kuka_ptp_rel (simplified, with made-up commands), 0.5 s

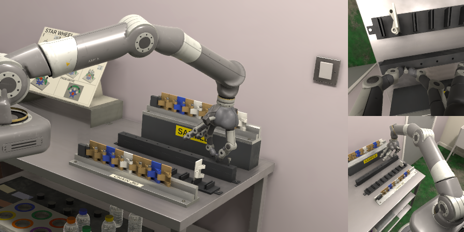R joints 16 68 12 50 -29 76 -121, 787 -121 86, 0 8 -100, -3 100 8, 10, tips 0 -18 176, 30 125 157, 0 15 178, -30 121 161. Torso joints 866. Base. Camera -623 -1369 775, 66 69 -29, 74 -67 8

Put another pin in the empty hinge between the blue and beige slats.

PTP_REL {A1 0.04, A2 -1.46, A3 -0.03, A4 0.47, A5 -0.19, A6 1.19, A7 -0.41}
GRIP(0.0)
SET_thumb({thumb_x 0.0, thumb_y 7.7, thumb_z -3.5})
SET_index({index_x 0.0, index_y -8.6, index_z 6.7})
SET_middle({middle_x 0.0, middle_y -13.0, middle_z -6.1})
SET_ring({ring_x 0.0, ring_y -9.9, ring_z 8.2})
